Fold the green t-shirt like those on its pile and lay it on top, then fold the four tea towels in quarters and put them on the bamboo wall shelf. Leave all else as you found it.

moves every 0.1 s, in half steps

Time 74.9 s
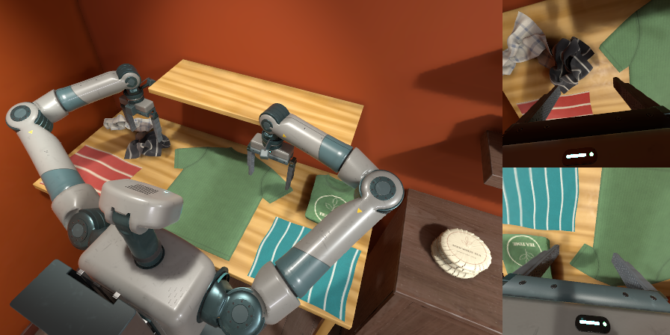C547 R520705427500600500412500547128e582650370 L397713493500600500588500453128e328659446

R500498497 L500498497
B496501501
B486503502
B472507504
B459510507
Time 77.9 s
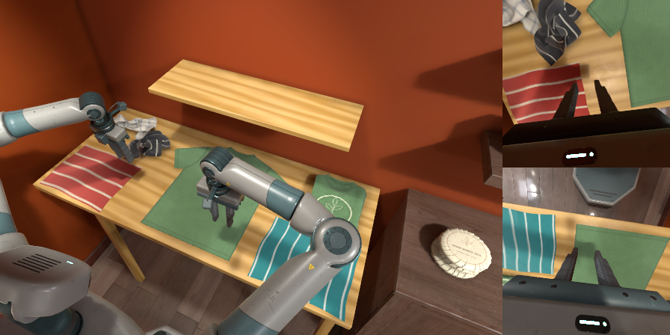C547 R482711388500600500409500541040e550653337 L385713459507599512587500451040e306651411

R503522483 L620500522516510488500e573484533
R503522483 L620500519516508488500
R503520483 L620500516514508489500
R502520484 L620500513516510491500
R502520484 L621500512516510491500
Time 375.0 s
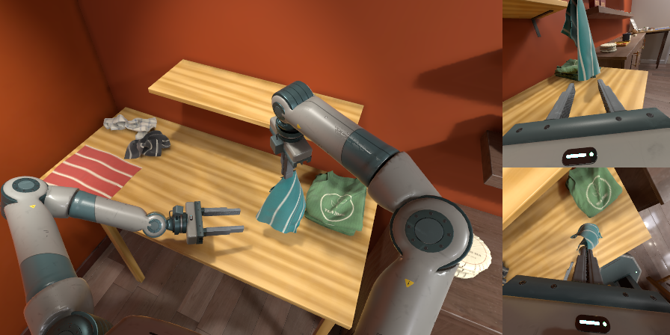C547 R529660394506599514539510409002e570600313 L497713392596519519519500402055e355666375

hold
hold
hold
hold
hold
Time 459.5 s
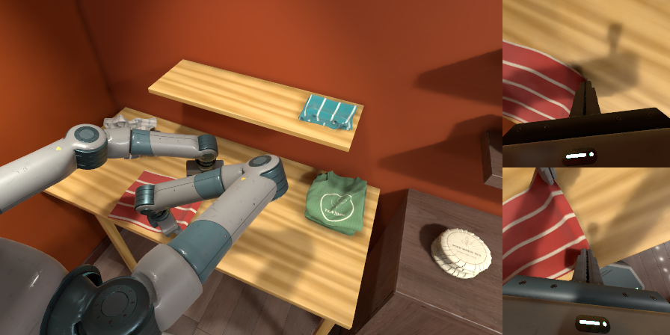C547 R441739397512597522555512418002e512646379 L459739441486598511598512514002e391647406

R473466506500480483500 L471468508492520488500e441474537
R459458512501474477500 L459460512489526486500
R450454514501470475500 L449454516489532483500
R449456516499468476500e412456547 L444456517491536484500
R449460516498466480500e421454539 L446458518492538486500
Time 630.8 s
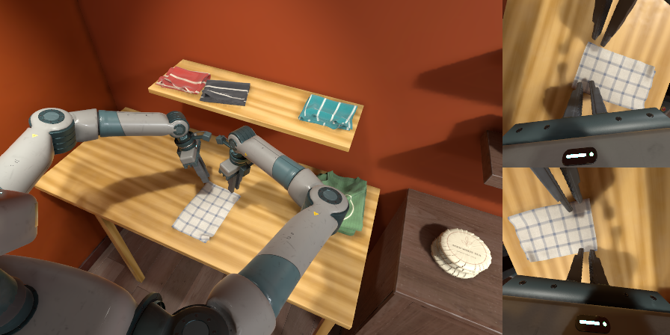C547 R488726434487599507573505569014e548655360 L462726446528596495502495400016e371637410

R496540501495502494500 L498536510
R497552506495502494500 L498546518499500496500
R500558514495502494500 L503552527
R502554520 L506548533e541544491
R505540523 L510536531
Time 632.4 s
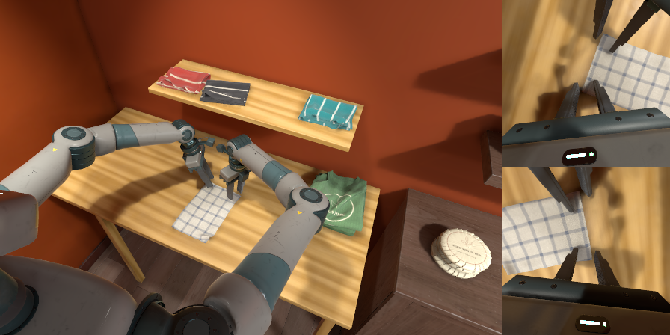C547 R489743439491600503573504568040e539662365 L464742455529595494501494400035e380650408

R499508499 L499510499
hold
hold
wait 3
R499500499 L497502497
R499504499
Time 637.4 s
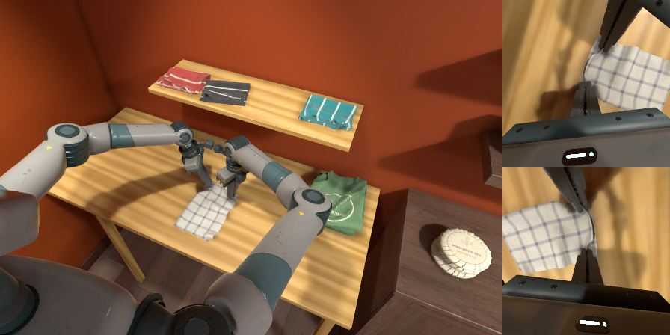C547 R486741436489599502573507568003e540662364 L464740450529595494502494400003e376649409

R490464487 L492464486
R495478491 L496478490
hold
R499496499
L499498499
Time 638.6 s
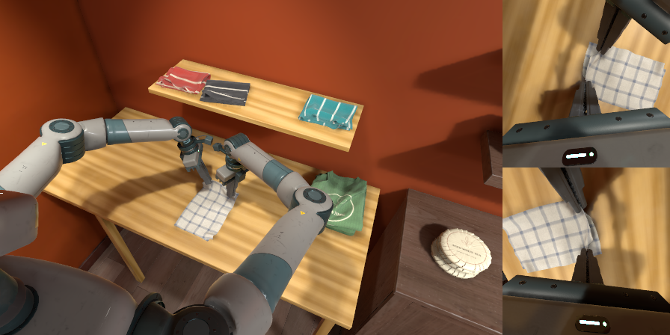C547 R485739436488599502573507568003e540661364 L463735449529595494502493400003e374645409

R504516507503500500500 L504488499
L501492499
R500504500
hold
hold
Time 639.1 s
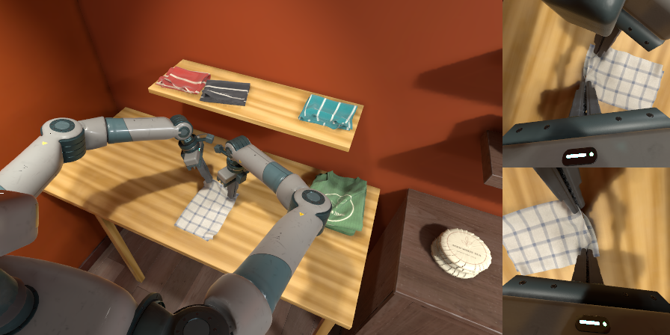C547 R486742437488599503573506568003e540662364 L464733449529595494502493400003e375645409

hold
R501496501500500500540
R503496503500500500540
R507494507500500500536
R507494510
R508494509
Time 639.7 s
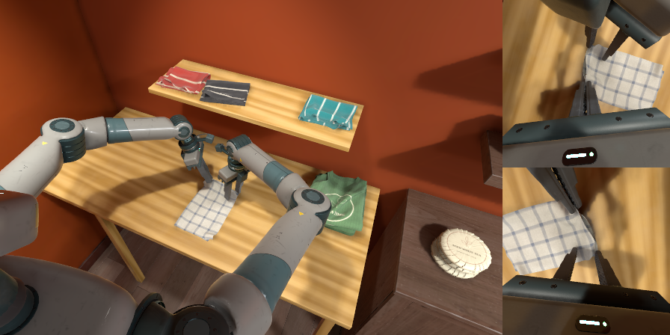C547 R487741438488599503573507568044e540662364 L464733449529595494502493400003e375645409

R505494506
R503496503
hold
hold
hold
R500498500499504499500 L499498499500500497500
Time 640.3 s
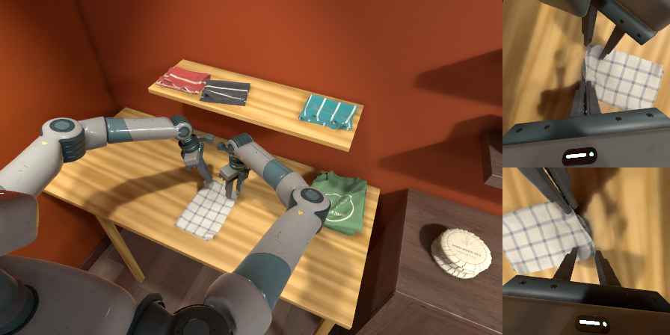C547 R488741440488599503573507568044e539661364 L464733449529595494502493400003e375645409

R501500501497508497500 L499498499500500494500
R501502507496512496500 L499498499502500490500
R503504509495514494500 L497496497502500487500
R503504509495512494500 L497498497502500487500
R501502507496510496500 L497498497502500490500
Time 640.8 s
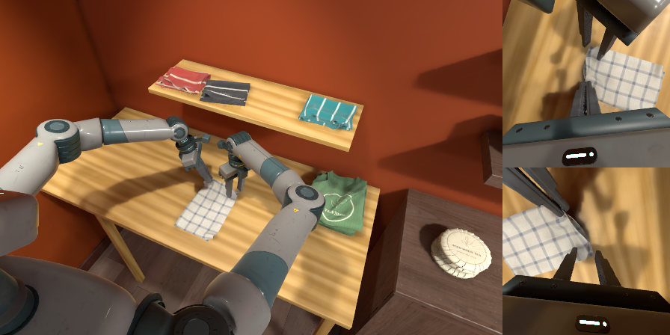C547 R488742441491600501578507562044e536661367 L464733449535593495501494400003e370646409

hold
hold
hold
hold
hold
R499504499
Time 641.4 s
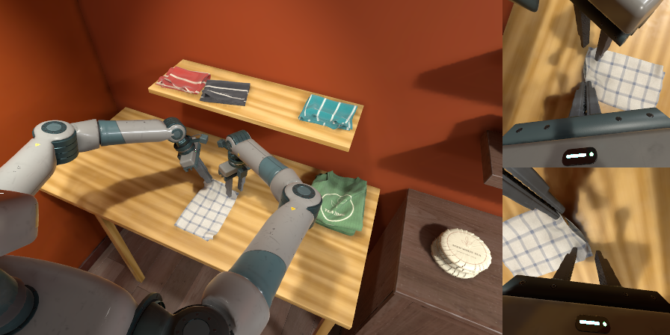C547 R489742442492600500580506560044e534661368 L464733449538593495501494400003e369647409

R499508499
R499510499
R499508499
hold
hold
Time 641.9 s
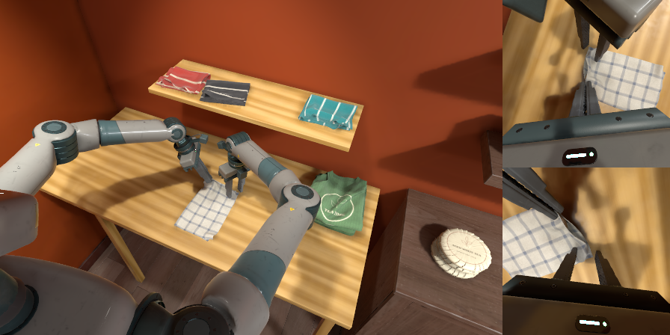C547 R489744442492600500580506560044e534662368 L464733449538593495501494400003e369647409

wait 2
R500500497
R500504497
R500506497
R499506499
R499508499
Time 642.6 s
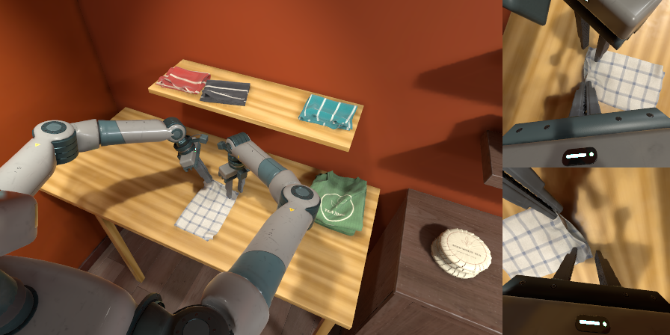C547 R489744442492600500580506560043e534662368 L464733449538593495501495400003e369647409

hold
hold
R497506497500500500460
R493506493499500501460
R486506488497500503464
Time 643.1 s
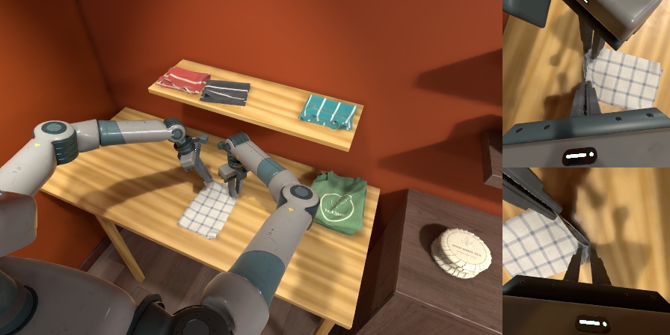C547 R489745442493600500580505560021e533662368 L464733449538593495501494400003e369647409

R488506484
R486506483
R486506485
R489506488
R492508491
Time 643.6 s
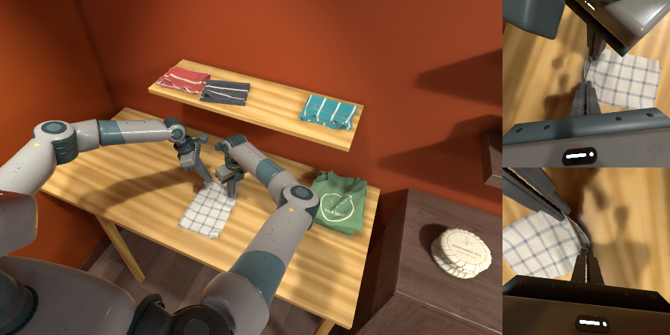C547 R486744440492600499580507560004e533663368 L464733449538593495501495400003e369647409

hold
R497506494
hold
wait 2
R496498490501500501500 L496498493501502501500
R493488484504498502500 L492498486503504503500e503492503
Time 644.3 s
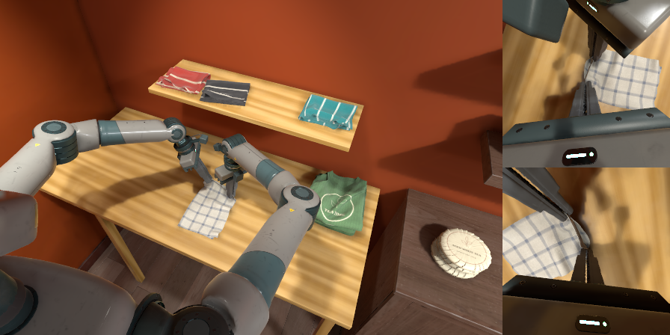C547 R485744439492600500580507560004e534663367 L464733449537593495501495400003e369647409

R491472479510494502500 L488498481503506503500
R491458476511490500500 L486496480503506503500
R492454477511490500500 L488496481501506504500
R492464480506492500500 L490496487
R496478487503494500500
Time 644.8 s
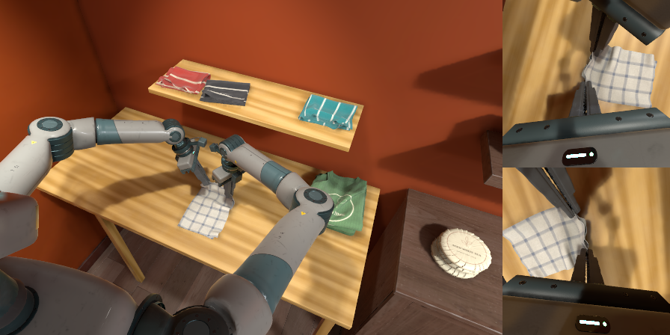C547 R483737435491599506576503565004e541661364 L462733446535594495497496400003e367644410

L496500496
hold
hold
hold
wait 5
R495486486503500500500 L495488489503504500500
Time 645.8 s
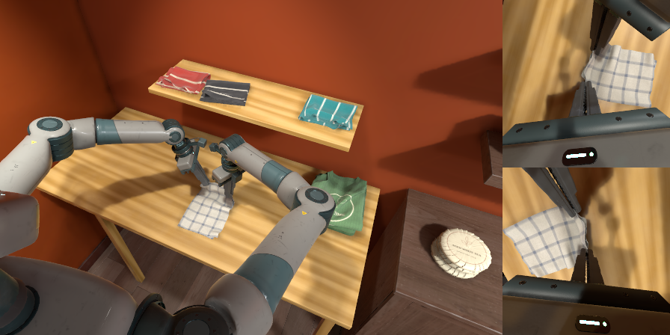C547 R484737435491599506575503566004e542660363 L462733446535594495497496400003e366644410

R488472473504498499500 L489476477506506503500
R480448456507496499500 L483456461507510504500
R473430443507494499500 L480442450508514506500
R476418437510490499500e519484491 L479428446510518505500e472440502
R481412439509488497500e529464487 L482420443510520505500
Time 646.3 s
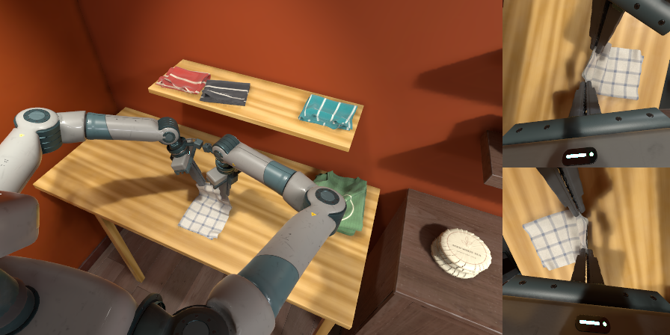C547 R480726426492599512573498568004e548656360 L459724438532595498489502401003e361636410

R487410443507484499500e530450488 L486414442508520503500
R493408446506480497500e529444489 L490410440507520502500
R500408448503476497500e527448488 L496406443506520500500
R507406452504474496500 L503402448504520499500
R515404461503474494500 L511400456504520499500
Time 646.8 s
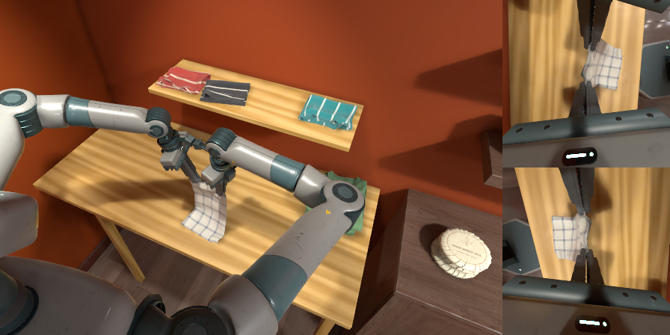C547 R479707415492598516563493578004e555645357 L457705426531595500475508404003e355621410

R524400470503476494500 L522398465504520499500
R530398477503478494500 L529398473506520497500e519444493
R534398481504478496500 L533398477506518497500e526442492
R537398481506482495500 L535398478509514497500e527444491
R537398481506484495500 L537398478509512497500e530450491
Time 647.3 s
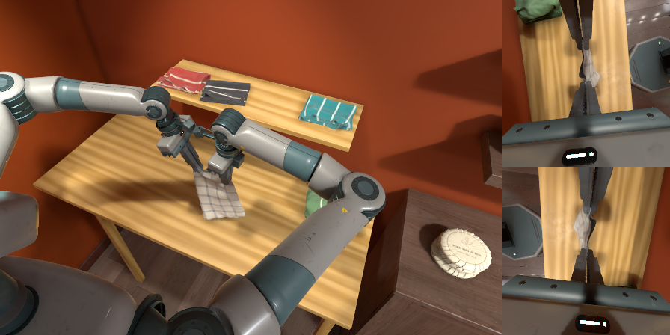C547 R485687410492598518550488586004e561633352 L463685421532595499463512408003e358609408

R539396483507486493500 L537396478511510497500e530446488
R539396486510488493500 L537396481513508496500e529446487
R541398488512490492500 L540398487514506495500e530448485
R544398494512494492500 L543400493514504495500e534448484
R547400500513496490500 L547400500514502495500e537448481
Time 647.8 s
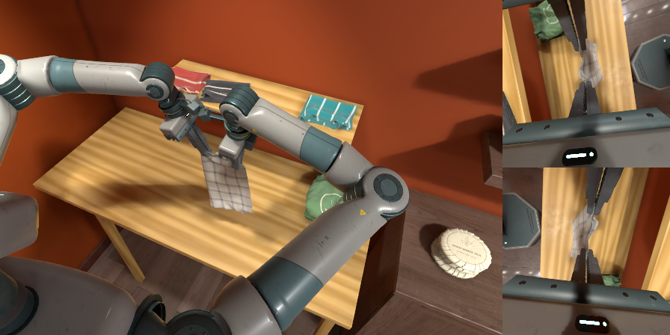C547 R495663407496597525540479589004e566621346 L472661418535594506457522412003e364596405

R548400507514496492500 L548400504513502493500e540452481
R549402511514496492500 L549402508516502493500e542454480
R550400516514496492500 L551402513517500492500e543456479
R552402520516498491500 L552400520519500491500e542456477
R550402524519498491500 L552402526519500491500
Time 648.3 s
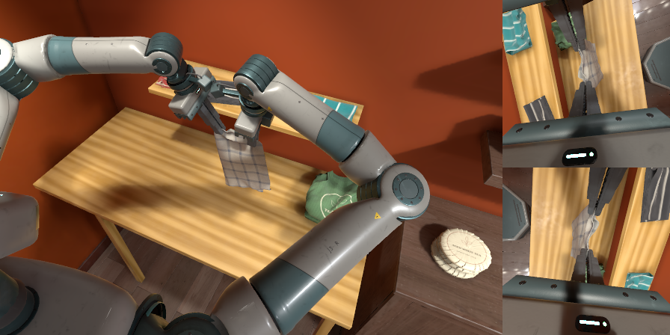C547 R505644410499594534537469588004e568612340 L482642420538591515458532415003e373585400

R551404531520498489500 L550404533520500489500
R553408538522498488500 L553408538521500491500
R554412545522498488500 L552414547521502491500
R552418552522498488500 L552420552521502491500e553480480
R545434551519498491500 L545434551521502491500
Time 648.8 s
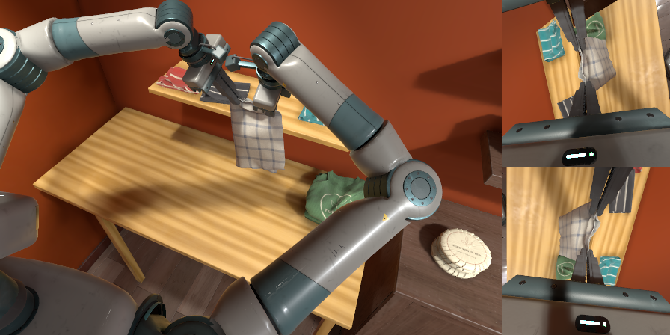C547 R518623419506587548532453582004e569605337 L495621429545585528459547422003e383579395

R533452543516500493500 L533452543517500492500
R518472527511500495500 L518472527511500495500
hold
hold
hold
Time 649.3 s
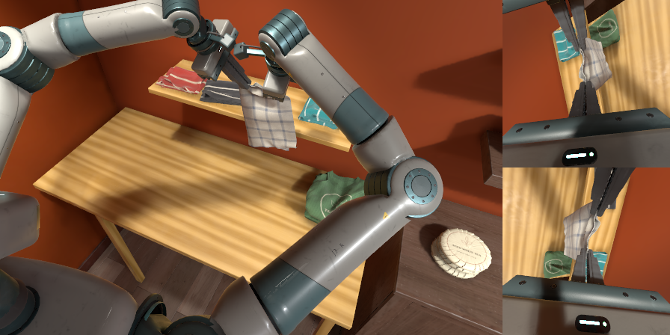C547 R523617425509583554530446578004e568604337 L500615435547581535461555426003e386577394

hold
R499498499
hold
hold
L494498497
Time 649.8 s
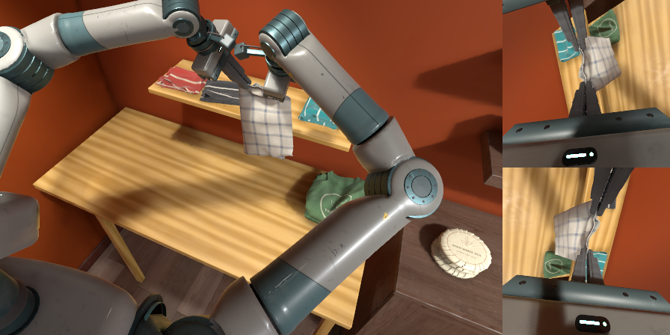C547 R523617425509583555530446578004e568604337 L500615435547581535461555426003e386577394

hold
hold
hold
hold
hold
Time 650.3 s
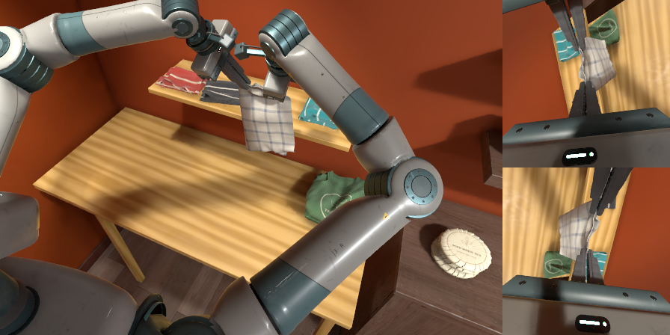C547 R523617425509583555530446578004e568604337 L500615435547581535461555426003e386577394

hold
hold
hold
hold
hold
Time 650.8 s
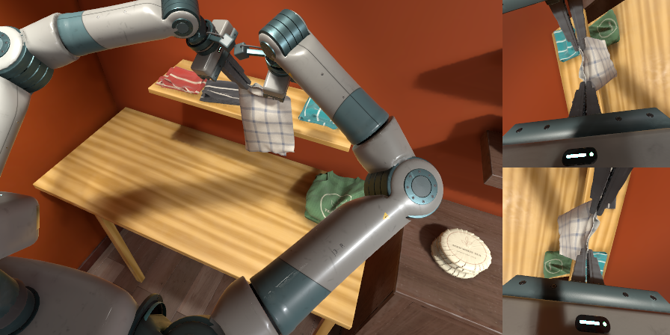C547 R523617425509583555530446578004e568604337 L500615435547581535461555426003e386577394

hold
hold
hold
hold
hold
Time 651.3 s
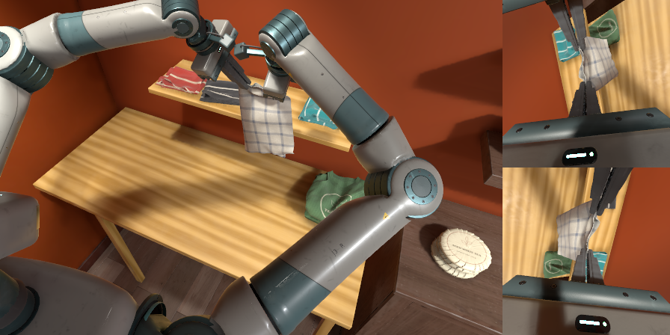C547 R523617425509583555530446578004e568604337 L500615435547581535461555426003e386577394

hold
hold
hold
hold
hold
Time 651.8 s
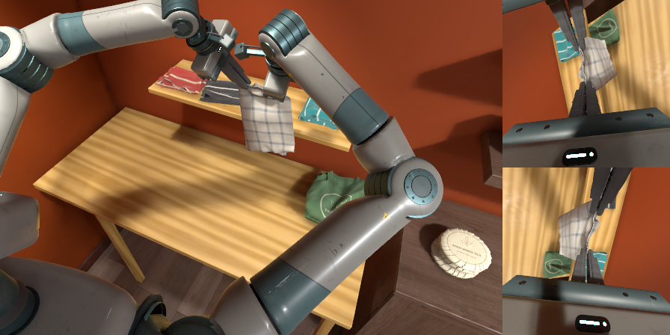C547 R523617425509583555530446578004e568604337 L500615435547581535461555426003e386577394

hold
hold
hold
hold
hold
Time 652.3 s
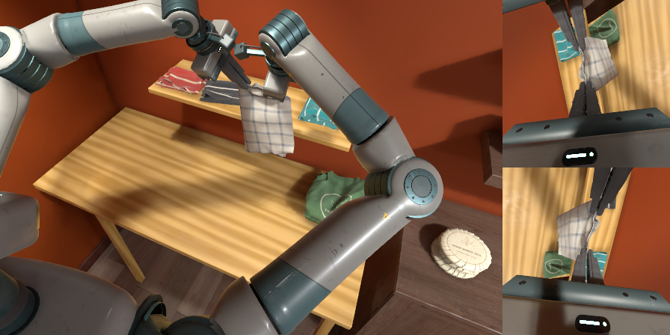C547 R523617425509583555530446578004e568604337 L500615435547581535461555426003e386577394

R498498504501500499500 L500496506
R503500511503500497500 L504494513504502499500
R506502521504498496500 L509490521
R509502530506498497500 L512488530507502499500
R512502536507498496500 L515486536509500497500
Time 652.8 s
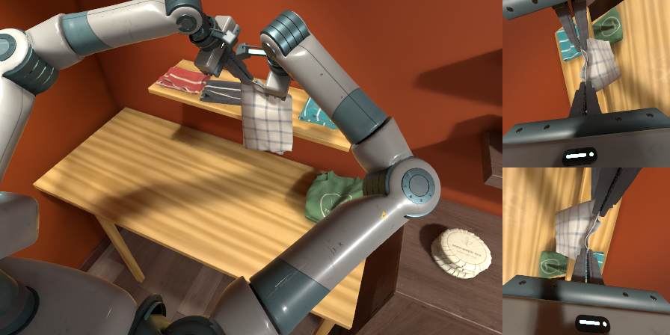C547 R524618430510582556528443577004e568604338 L502614440548580536460557428003e389578394

R512502536507498496500 L515486536509500497500
R509502530506498495500 L512488530507502496500
R505502523 L508490523
R501500513503500497500
L498494504
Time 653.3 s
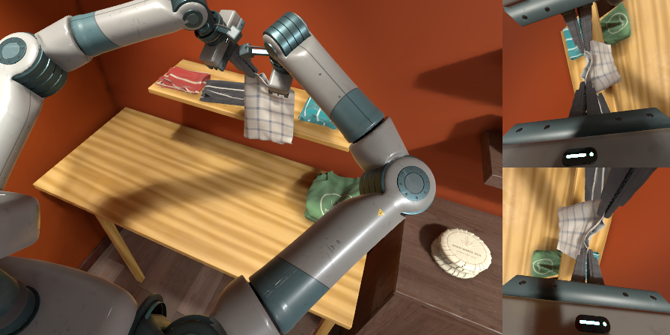C547 R527619436511580559526440576004e567606339 L505612445550578538461560430003e392580394

hold
L497496497
hold
hold
hold
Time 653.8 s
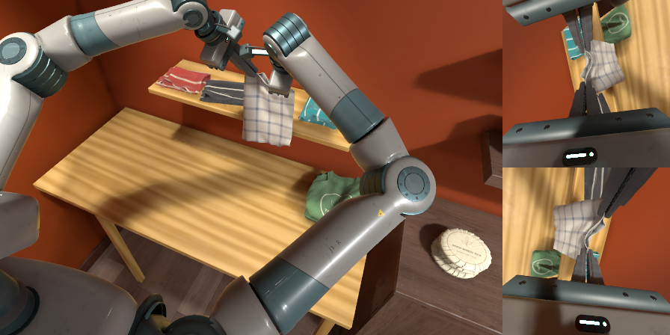C547 R527619436511580559526440576004e567606339 L505612445550578539461560430003e392580394

hold
R494496497
hold
hold
R496498498
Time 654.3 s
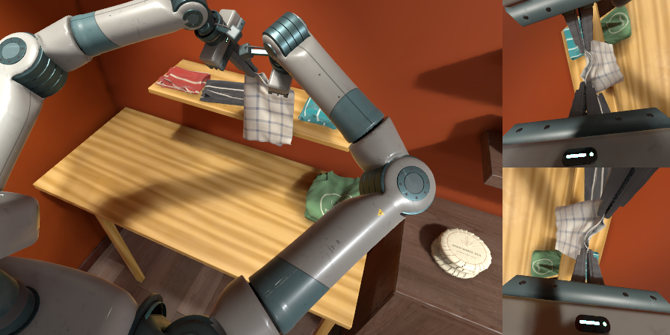C547 R526619435511580559526440576004e567606340 L505612445550578539461560430003e392580394

hold
hold
hold
hold
hold
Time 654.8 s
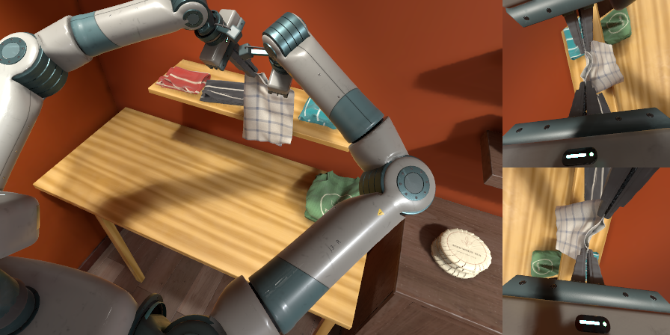C547 R526619436511580559526440576004e567606340 L505612445550578539461560430003e392580394

hold
hold
hold
hold
hold
hold
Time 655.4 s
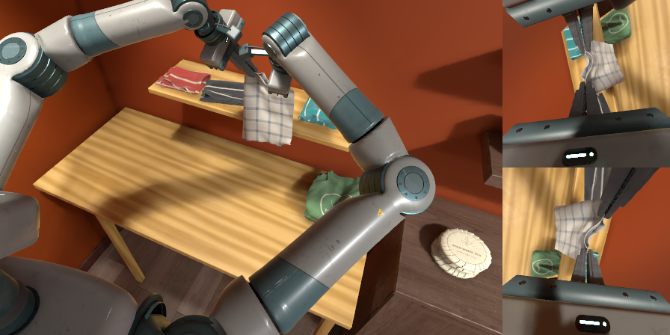C547 R526619436511580559526440576004e567606340 L505612445550578539461560430003e392580394

R495496510504500499500 L494496508504498499500e504498499
R495498524507500496500 L492496524507498499500
R499498542509500495500 L496494542511498497500
R507498557510498493500 L504496557514498498500
R517498564513498493500 L517500564516500496500
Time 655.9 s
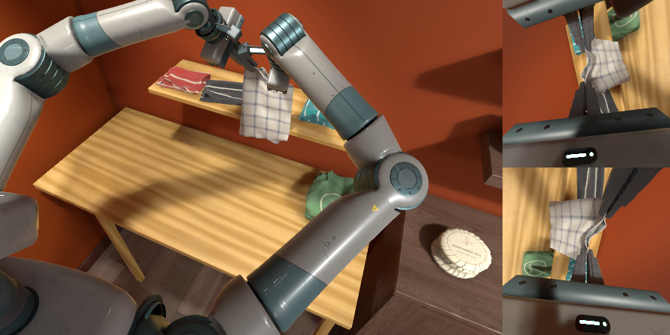C547 R527619443513577563524436573004e566606342 L505612453550575544462564434003e393581394

R524500563514498492500 L525500564516500496500
R527500560514498492500 L528502564516500496500
R525500559514498492500 L528500562516502493500
R527502560514498492500 L527502563516502493500e547532497
R525504562516500491500 L525504564516500493500
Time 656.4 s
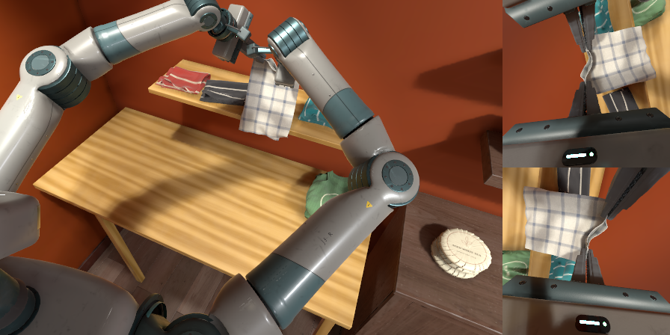C547 R533620457516569570520428567004e564609345 L512613468553568551463572441003e402587394

R525506562517500492500 L525506564516500493500
R525508562517500492500 L527508563517498492500
R527506560519500493500e491518517 L527508563519498491500
R527504560519500493500 L528506562519498491500
R525504559520500492500 L527504563519500491500
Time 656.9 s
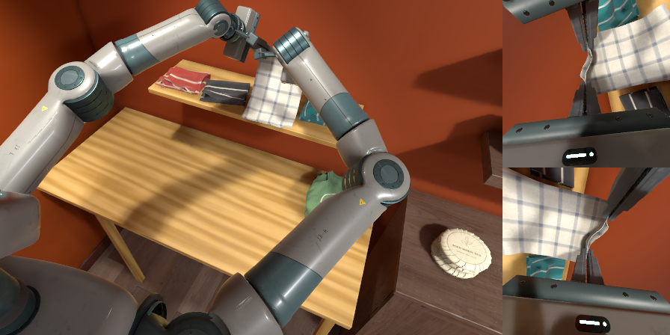C547 R539622471520559578516420557004e562613348 L518615482556559558468580450003e412594393

R524506557519500491500 L525506562519500491500
R521518552514500492500 L520520550516500493500
R517532542510498493500 L512532536513500496500e585552459
R508538526 L502540517e550538480
R503534511502498496500 L497538503e508528506
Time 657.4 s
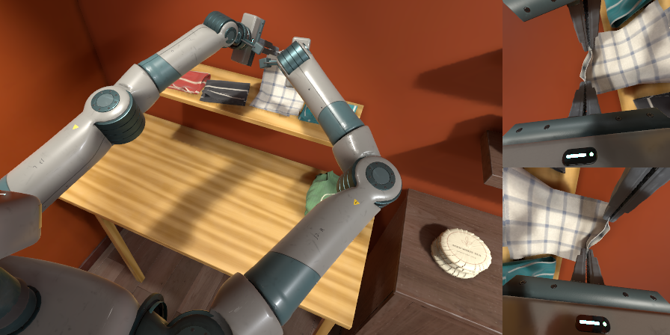C547 R544628481521552583512415551004e561618351 L523621492558552563470585458003e429604386

R499520501 L492522494503500500500e490516515
R496508498 L489510491e491510514
Le501506504
Le506504500
L493500490500500500500e508506500
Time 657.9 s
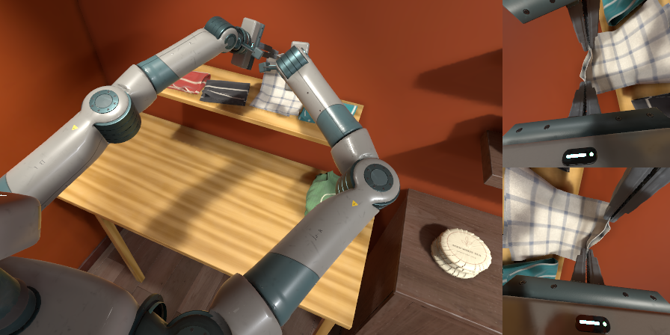C547 R544630481522552583511415551004e561620351 L523623492558551563470586458003e426605388

hold
hold
hold
R496496498
hold
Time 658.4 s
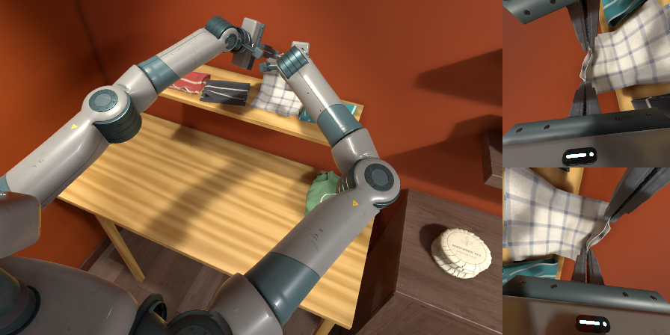C547 R544630481522552583511415551004e561620351 L523623492558552563470585458003e426606388

hold
hold
R496506496496500501500 L489508488497500503500
R497518494491500503500 L488520481494500508500e540512473
R495530491486498502500 L485532473490500512500e512508492
